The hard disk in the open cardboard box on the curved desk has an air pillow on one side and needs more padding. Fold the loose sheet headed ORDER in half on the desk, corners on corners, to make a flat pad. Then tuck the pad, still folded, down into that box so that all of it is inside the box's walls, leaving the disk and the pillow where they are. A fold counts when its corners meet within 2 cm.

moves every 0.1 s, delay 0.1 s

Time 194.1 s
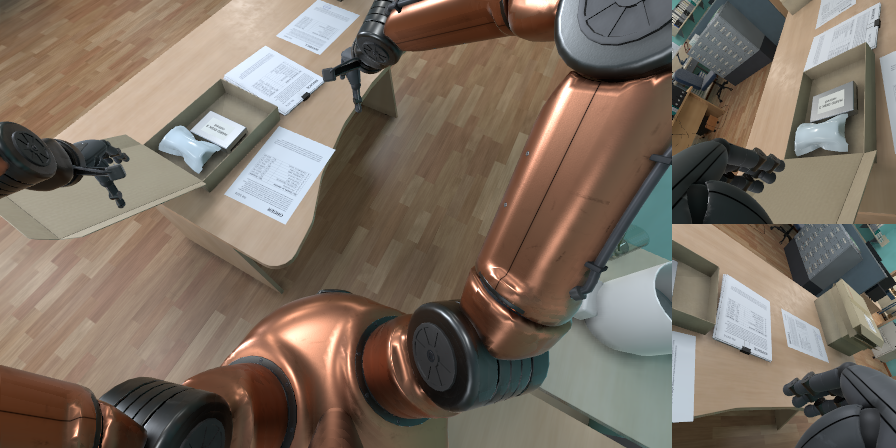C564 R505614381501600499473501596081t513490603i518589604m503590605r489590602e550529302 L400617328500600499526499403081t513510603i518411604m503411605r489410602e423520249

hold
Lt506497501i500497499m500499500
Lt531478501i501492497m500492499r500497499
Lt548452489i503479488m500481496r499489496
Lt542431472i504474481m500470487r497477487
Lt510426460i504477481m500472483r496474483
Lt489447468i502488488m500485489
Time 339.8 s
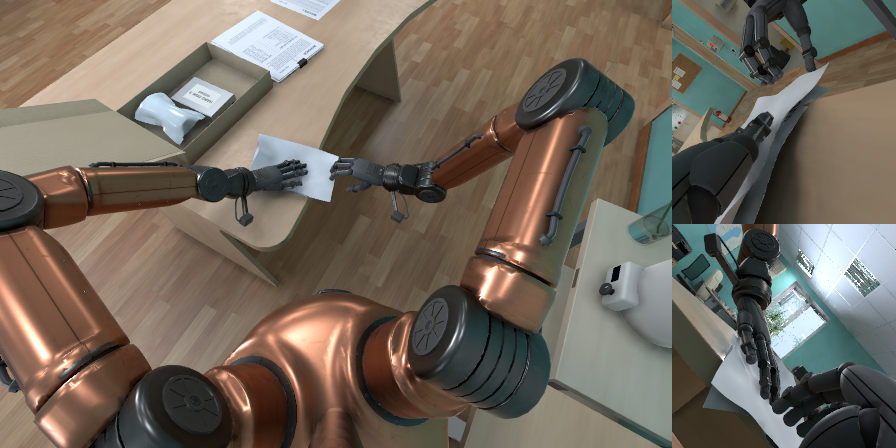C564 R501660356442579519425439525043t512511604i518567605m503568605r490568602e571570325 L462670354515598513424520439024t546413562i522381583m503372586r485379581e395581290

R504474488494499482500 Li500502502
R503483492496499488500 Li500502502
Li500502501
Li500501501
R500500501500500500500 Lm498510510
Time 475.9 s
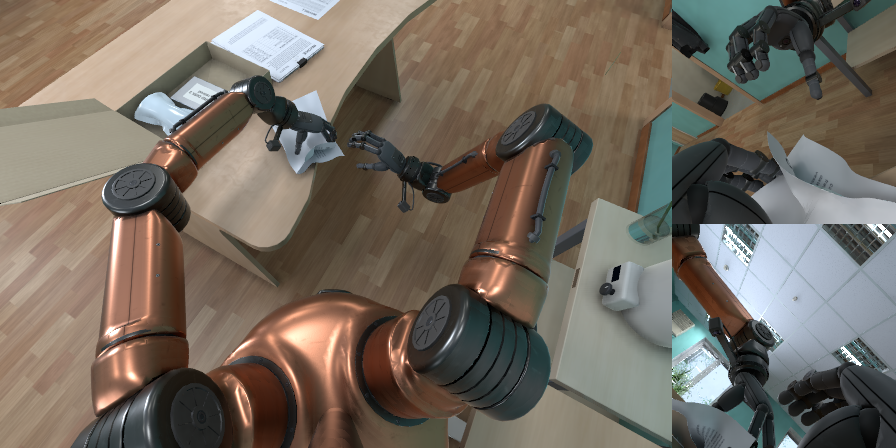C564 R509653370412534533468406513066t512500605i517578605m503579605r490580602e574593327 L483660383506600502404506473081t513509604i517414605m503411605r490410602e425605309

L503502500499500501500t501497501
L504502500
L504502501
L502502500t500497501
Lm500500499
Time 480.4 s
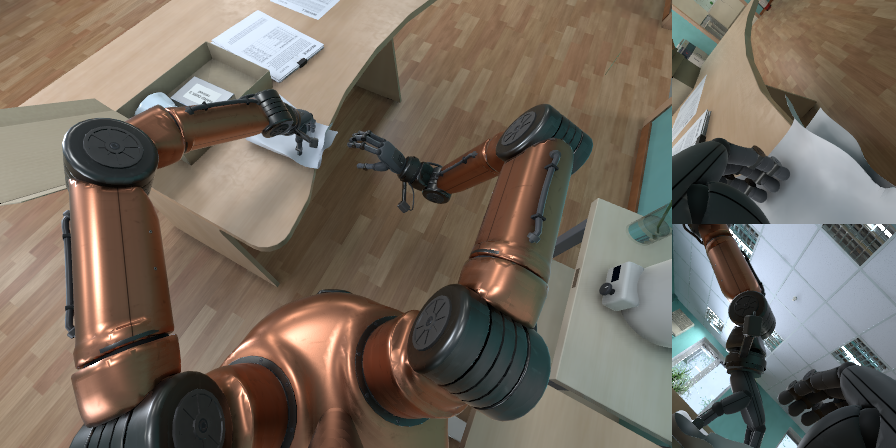C564 R509653370412535533468406513066t512500605i517578605m503579605r490580602e574593327 L476660389501600502466502406068t513502604i517421605m503421605r489421602e425582309

R499496514495500487500 L509503497t501494501
R498495516494500485500 L511503496500499500500t502494500
R497495516494500484500 L511503496m500501500
R495496516494500483500 L510503496t503495500
R493498516494500484500 L510503496500499500500t503496501
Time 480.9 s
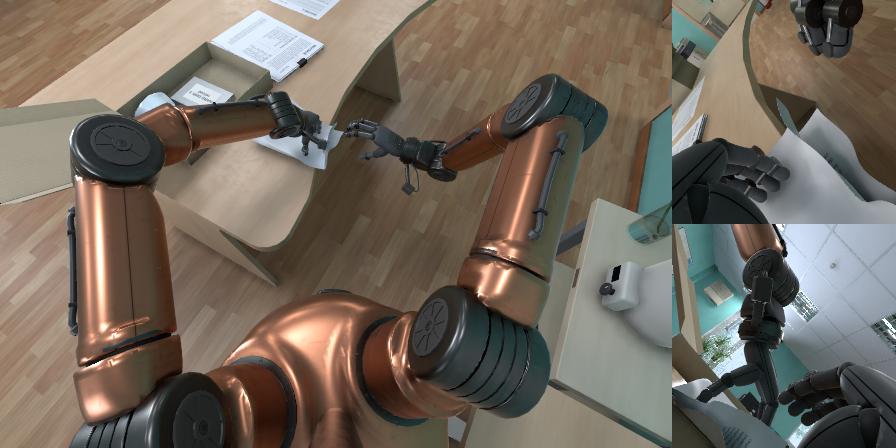C564 R508652378424559529445419521066t512500605i517578605m503579605r490580602e570580328 L481660387500600501468501405065t511498604i517421605m503420606r489421602e427581310

R491501514494500486500 L510503495t503497501
R492506510496500489500 L511503495500499500500t504498501
R495510505498500494500 L511503495t504499500m501502499
R498514501 L509503496
R500514500 Lt504500500
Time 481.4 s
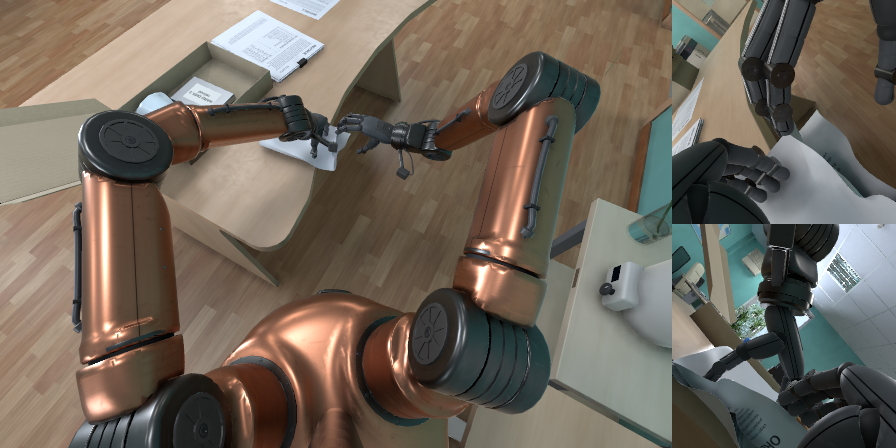C564 R506654383437574523431433527066t512500605i517578605m503579605r490580602e563573329 L486660386500600501469501405064t512498605i517421605m503422605r489421602e430580310

R501513500 L502503499
R501512500501500501500 Lt503500500
R501513499501500502500 Lt502500500
R502512499501500503500 Lt502501501m499500501
R501509499 Lm499499501
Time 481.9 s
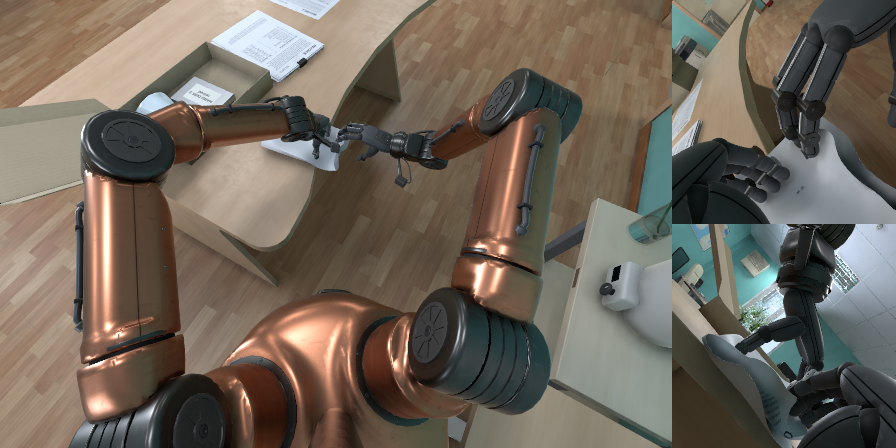C564 R506662383436573524432432526066t512500605i517578605m503579605r490580602e563580331 L487660385500600501469501405064t513499604i517421605m504423605r489421602e431580310

R501505500501501501500
R500501500 Lt502501500
R500500500500500500500
hold
Lt501502499
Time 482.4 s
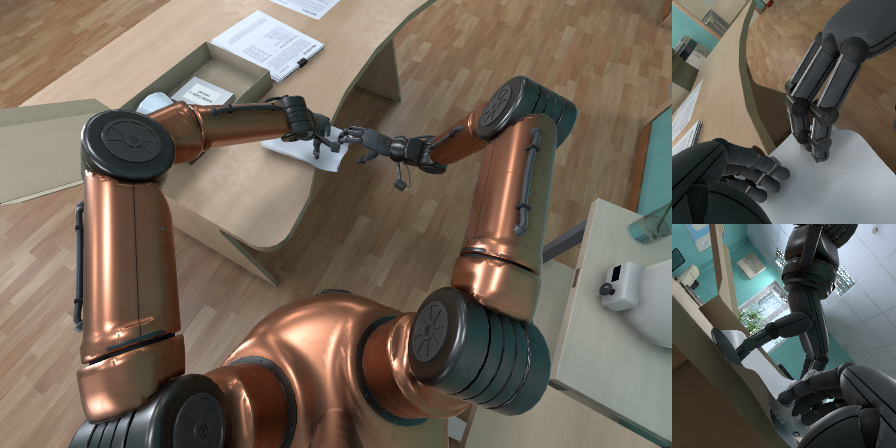C564 R506664383435571525433430526066t512500605i517578605m503579605r490580602e564584331 L487660385500600501469501405065t513499605i517421605m503422605r489421602e431580310

Lm500499500
hold
Lt501502500
Lt501502500m501499500
hold
Lt501503500
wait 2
Lt500503499
R500496500 Lm500498499
R501490499499500499500
R501485498499500498500
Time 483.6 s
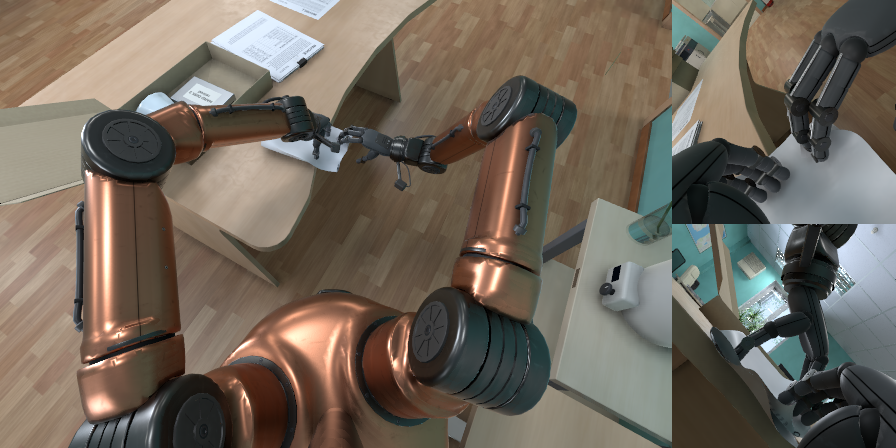C564 R506664383435571525433430526066t512500605i517578605m503579605r490580602e564583331 L487660385500600501469501405066t513500604i517421605m504422605r489421602e431580310

R501484498499500497500 Lm499499500
R499486495
R497489490499500499500 Lt500501500m499500501
R495492487
R494495486
